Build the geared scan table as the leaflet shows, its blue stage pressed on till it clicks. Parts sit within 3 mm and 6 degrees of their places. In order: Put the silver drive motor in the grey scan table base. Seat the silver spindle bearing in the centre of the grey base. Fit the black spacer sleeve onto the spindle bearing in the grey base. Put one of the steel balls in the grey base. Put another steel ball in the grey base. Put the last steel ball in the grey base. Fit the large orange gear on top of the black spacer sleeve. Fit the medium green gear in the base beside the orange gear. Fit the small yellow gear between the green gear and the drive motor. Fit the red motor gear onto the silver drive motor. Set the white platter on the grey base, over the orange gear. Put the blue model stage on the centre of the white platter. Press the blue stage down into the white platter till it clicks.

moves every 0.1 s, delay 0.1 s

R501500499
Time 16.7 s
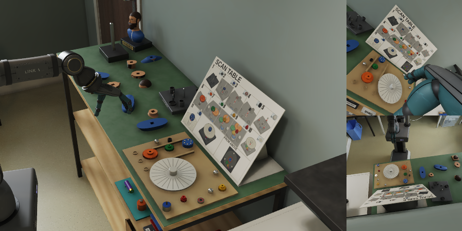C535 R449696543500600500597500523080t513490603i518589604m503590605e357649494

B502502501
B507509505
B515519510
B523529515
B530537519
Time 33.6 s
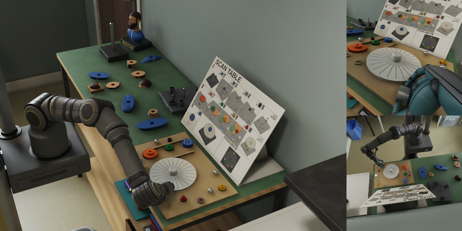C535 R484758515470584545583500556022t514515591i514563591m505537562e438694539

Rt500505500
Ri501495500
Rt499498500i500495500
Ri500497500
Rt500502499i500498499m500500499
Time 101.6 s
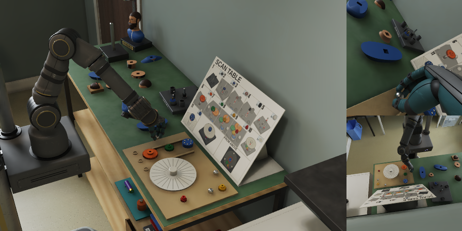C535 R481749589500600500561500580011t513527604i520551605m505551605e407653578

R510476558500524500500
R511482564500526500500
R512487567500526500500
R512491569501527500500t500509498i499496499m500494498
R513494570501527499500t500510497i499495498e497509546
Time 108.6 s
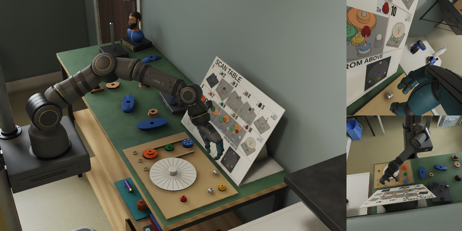C535 R531742545499600500561500421026t513520605i520558606m505559606e441686593

hold
R503504495
hold
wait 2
R500506500
R499514500
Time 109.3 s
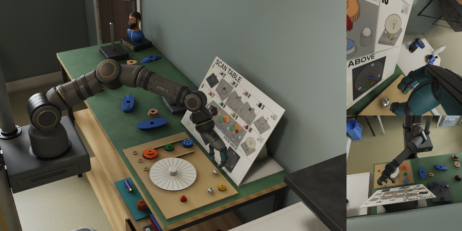C535 R533744542500600500560500420026t513520605i520558606m505559606e442689591

R499524500e503511505
R499529500
R499528500
R500522500
hold
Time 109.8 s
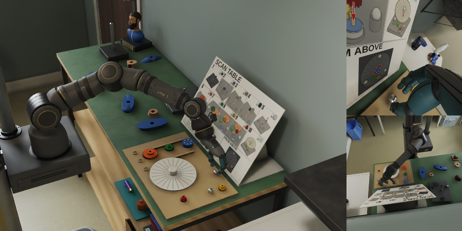C535 R533753542500600500560500420026t513520605i520558606m505559606e444693592

R500507500
hold
hold
hold
hold
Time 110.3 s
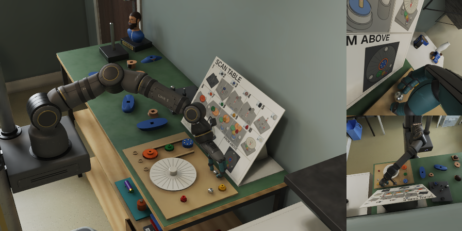C535 R533756542500600500560500420026t513520605i520558606m505559606e444694592

Rt500505500i500494500m500494500
hold
Rt500505500i500493500m500494500
Rt500504500i500493500m500494500
Rt500504500i500493500m500494500
Rt500499500i499498499m500496499
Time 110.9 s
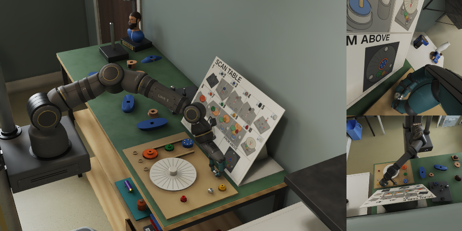C535 R533756542500600500560500420013t513525605i521550606m505551606e444694592

Rt500505498i499497498m500498498
Rt501510497i499496498m500497498
Rt501514496i499495498m500496498
hold
hold
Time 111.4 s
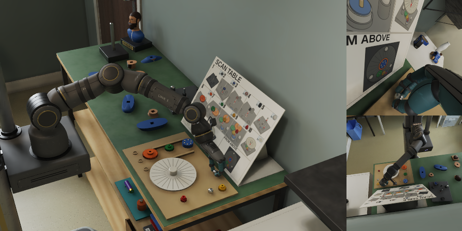C535 R533756542500600500560500420011t513526604i520549605m506550605e444694593

Rt501511497i499494498
hold
hold
R500493500
R499485501
R493475507500498499500
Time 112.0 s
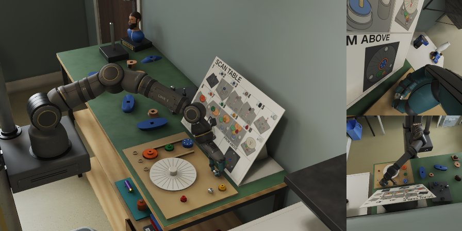C535 R533755542500600500560500420011t513526604i521549605m506550605e444693592

R485469515500496498500
R474467528500493497500
R464468539500492497500
R456474549500490497500
R452479554500490497500
